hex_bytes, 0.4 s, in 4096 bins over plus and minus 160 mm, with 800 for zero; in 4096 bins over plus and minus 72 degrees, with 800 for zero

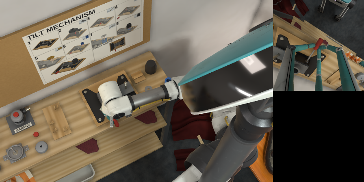R -108 1568 662, -2 100 4, -87 0 -49, 8, tips 0 -20 198, 3 5 198, -4 5 198. Base. Camera 1610, 0 89 46, 100 0 0

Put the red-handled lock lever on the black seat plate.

809804808800800800CE080068887AA279478CD5E79318CD800800800
